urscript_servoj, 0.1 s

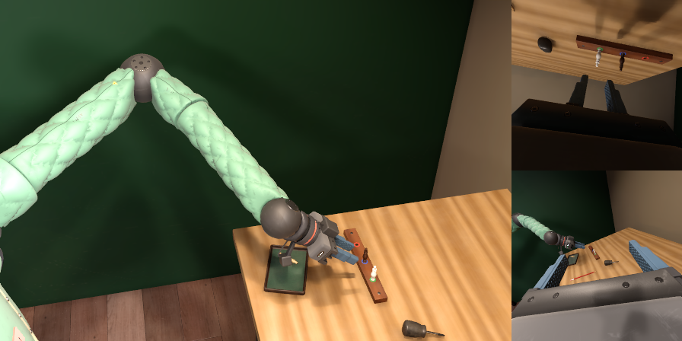R joints 35 43 5 100 -71 71 -36, 802 -426 1107, 47 88 -7, 88 -47 -4, 110. L joints 105 34 -112 110 -139 55 -96, 877 34 918, 76 -19 -62, 24 97 1, 32. Torso joints 543. Camera 322 -839 1981, 27 73 -63, 93 -36 -1
servoj([0.6114, 0.7425, 0.0880, 1.7523, -1.2436, 1.2382, -0.6331]) # right
rq_move(0) # right
servoj([1.8243, 0.5980, -1.9605, 1.9120, -2.4174, 0.9532, -1.6750]) # left
rq_move(182) # left
set_torso([0.543])

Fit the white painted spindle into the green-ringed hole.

halt
